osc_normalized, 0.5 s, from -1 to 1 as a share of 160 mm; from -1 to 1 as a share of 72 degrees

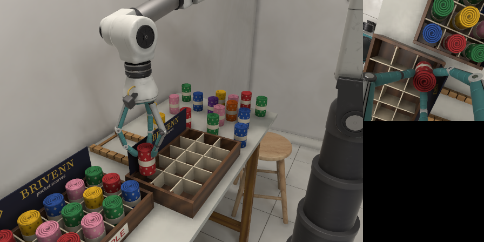R 439 165 129, -1 0 -100, 99 -13 -1, 38, tips 0 -24 199, 23 14 199, -22 13 199. Base. Camera 28 640 531, 48 -75 -46, -85 -53 -2

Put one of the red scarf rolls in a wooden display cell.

[0.006, -0.010, -0.257, -0.002, -0.010, 0.000, 0.73, 0.000, 0.000, 0.000, 0.000, 0.000, 0.000, 0.000, 0.000, 0.000, 0.000, 0.000, 0.000]
